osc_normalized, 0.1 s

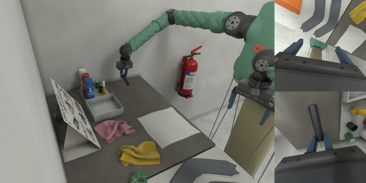R 591 -703 141, 1 -16 -99, 100 -4 1, 23. L 519 168 384, 0 0 -100, 18 -98 0, 110. Base. Camera 1175 443 838, -44 -71 -55, -86 51 3

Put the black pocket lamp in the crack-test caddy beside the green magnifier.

[0.042, 0.001, 0.019, -0.091, -0.017, 0.052, 1.00, 0.000, 0.000, 0.000, 0.000, 0.000, 0.000, -1.00, 0.000, 0.000, 0.000]
